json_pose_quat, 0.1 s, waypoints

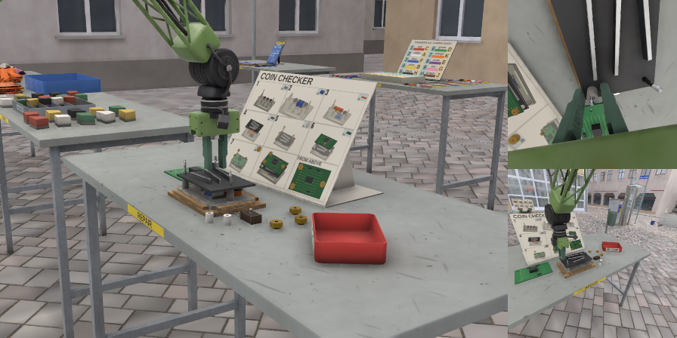R 909 155 904, 0 0 -100, -100 -1 0, 27. Base. Camera 264 -1069 1245, 51 83 -24, 85 -52 0
{"arm": {"position": [0.909, 0.155, 0.904], "rotation": [0.001, -0.712, 0.702, 0.000], "gripper": 0.027}, "base": [0.000, 0.000, 0.000]}

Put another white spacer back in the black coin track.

{"arm": {"position": [0.909, 0.155, 0.908], "rotation": [0.001, -0.711, 0.703, -0.001]}}
